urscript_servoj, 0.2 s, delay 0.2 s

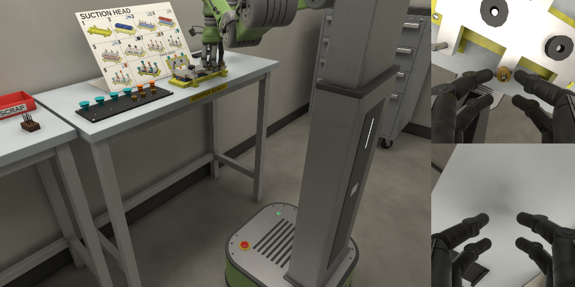R joints 9 10 56 43 126 140 -13, 573 -279 954, 0 0 -100, -64 77 0, 33, tips 19 -24 147, 18 25 147, -18 24 147, -18 -24 147. L joints -30 -19 70 58 126 140 -89, 428 -6 923, 0 0 -100, 42 -91 0, 25, tips 18 21 147, 18 -20 147, -18 -20 147, -18 20 146. Torso joints 758. Base. Camera -378 822 1258, 60 -62 -51, -73 -69 -2
servoj([0.1632, 0.1709, 0.9743, 0.7591, 2.2029, 2.4406, -0.2300]) # right
rq_move(188) # right
set_thumb([0.019, -0.024, 0.147]) # right
set_index([0.018, 0.025, 0.147]) # right
set_middle([-0.018, 0.024, 0.147]) # right
set_ring([-0.018, -0.024, 0.147]) # right
servoj([-0.5305, -0.3268, 1.2222, 1.0146, 2.1952, 2.4482, -1.5496]) # left
rq_move(205) # left
set_thumb([0.018, 0.021, 0.147]) # left
set_index([0.018, -0.020, 0.147]) # left
set_middle([-0.018, -0.020, 0.147]) # left
set_ring([-0.018, 0.020, 0.146]) # left
set_torso([0.758])
set_base([0.000, 0.000, 0.0000])

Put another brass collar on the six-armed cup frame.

servoj([-0.4608, -0.3963, 1.3999, 0.9538, 2.1092, 2.5612, -1.7403]) # left
set_index([0.018, -0.021, 0.147]) # left
set_middle([-0.018, -0.021, 0.146]) # left
set_ring([-0.018, 0.021, 0.146]) # left
